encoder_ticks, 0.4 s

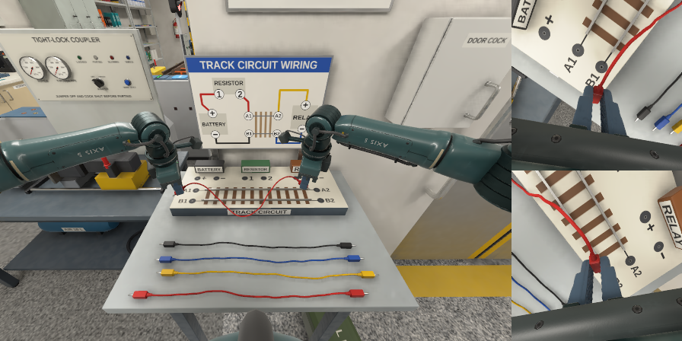R joints 89 32 -90 85 -99 83 -17, 558 -144 941, 19 1 -98, 93 -33 18, 12. L joints 90 44 -92 92 -99 80 -21, 544 225 932, 20 0 -98, -92 -35 -19, 12. Torso joints 376. Base. Head 0 37. Camera 116 0 1318, 80 0 -60, 0 -100 0
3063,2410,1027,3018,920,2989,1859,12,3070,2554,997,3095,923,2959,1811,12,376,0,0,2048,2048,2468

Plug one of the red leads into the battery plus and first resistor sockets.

3028,2383,1088,2990,902,2853,1961,0,3038,2606,1070,3054,972,2829,1804,0,376,0,0,2048,2048,2468
